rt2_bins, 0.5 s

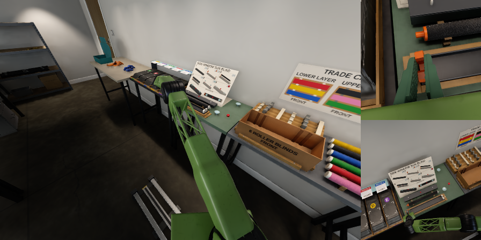R 1203 196 962, 41 -63 -66, -73 -66 17, 13. Base. Camera 25 191 1558, 77 -3 -63, -4 -100 0

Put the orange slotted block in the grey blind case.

0 126 126 121 143 113 127 232 128 128 128
